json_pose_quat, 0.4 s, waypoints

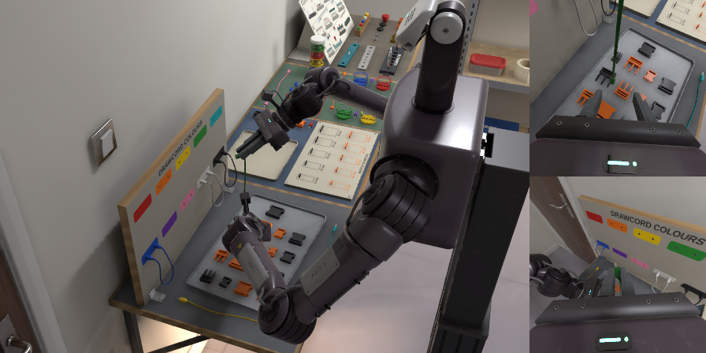R 502 -119 330, 65 50 -57, 60 -80 -1, 10. L 473 -72 82, 26 -60 -75, -92 -39 0, 56. Base. Camera 23 1070 1276, 26 -74 -63, -94 -33 0
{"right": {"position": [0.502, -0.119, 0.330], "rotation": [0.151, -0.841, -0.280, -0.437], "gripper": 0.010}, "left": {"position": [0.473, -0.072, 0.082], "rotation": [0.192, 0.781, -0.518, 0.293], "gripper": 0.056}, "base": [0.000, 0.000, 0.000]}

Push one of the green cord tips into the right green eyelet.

{"right": {"gripper": 0.000}}
